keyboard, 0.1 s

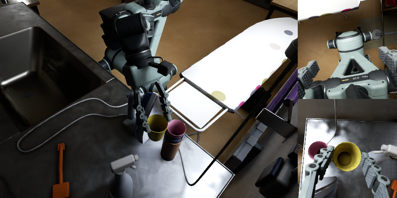R 54 448 312, 32 82 -47, -83 1 -55, 57. L 212 398 975, 0 100 0, -70 0 -71, 116. Camera 715, 6 76 65, 100 -7 0

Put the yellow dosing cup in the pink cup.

R> d11 r4 w4 q1 x3
